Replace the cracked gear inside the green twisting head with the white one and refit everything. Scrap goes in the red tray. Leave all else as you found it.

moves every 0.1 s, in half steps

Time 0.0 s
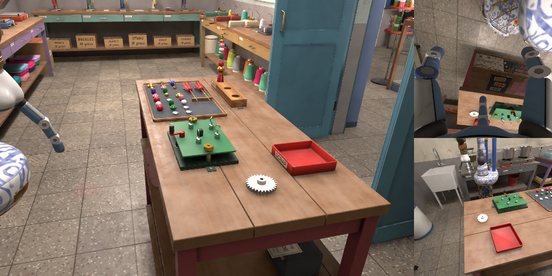C525 R415568373500600500504500600142t500418647i571541647m429541647e349473406

hold
hold
R500502500e505488496
Re511478494
Re513470494
Re513470494
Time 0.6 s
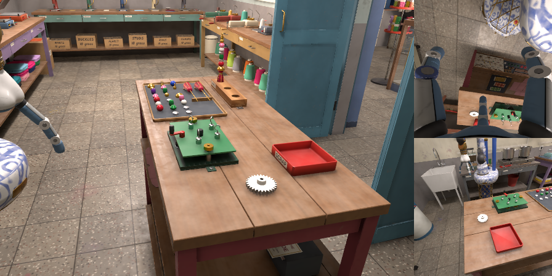C525 R415568372500600500504500600142t500418647i571541647m429541647e350469405

R498498501e513470494
Re511476494
R500498500
hold
hold
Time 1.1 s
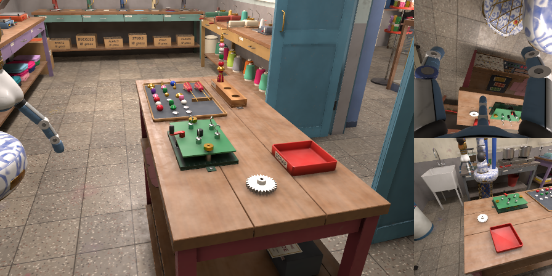C525 R415568372500600500504500600142t500418647i571541647m429541647e353464404

hold
R500500500
hold
R503500508t500504500i496498500m504498500
R508500529500502500500t500510500i492495500m508495500
R515498556500506500500t500512500i490494500m510494500
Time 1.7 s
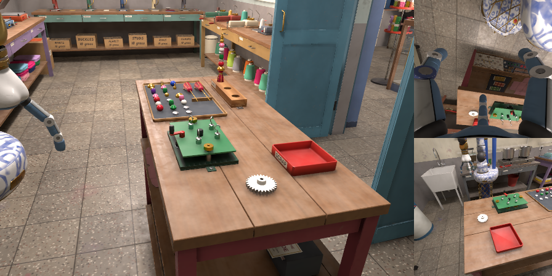C525 R416568377500600499505501600133t500426647i564537647m436537647e352464404

R523498581500508500500t500510500i491495500m509495500
R527500597500508500500t500507500i491495500m509495500
R529500604502508499500t500505500i491495500m509495500
R529500604502510499500t500505500i491495500m509495500
R529500604502510499500t500506500i491495500m509495500
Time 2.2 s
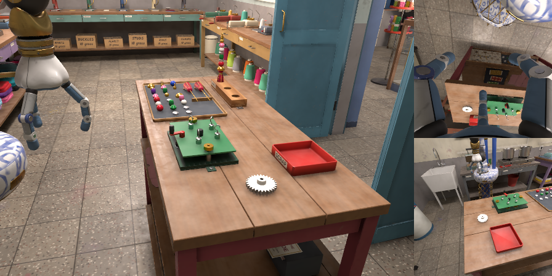C525 R424568403500600498514502599104t500437647i550529647m450529647e353464406

R529502604502510499500t500507500i491495500m509495500
R529506604504510499500t500508500i490494500m510494500
R525512593504508501500t500508500i490494500m510494500
R518522566503506501500t500508500i490494500m510494500
R511524538502504499500t500508500i491495500m509495500
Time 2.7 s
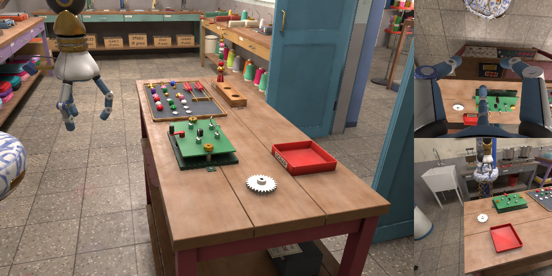C525 R431571426499600499521501598073t500449647i536521647m464521647e364465407

R505514515t500508500i495497500m505497500
R501504504t500511499i496498499m504498499
Rt500502499i497498499m504498499
Rt500510498i484491495m516491495
Rt500504500i499500500m501500500
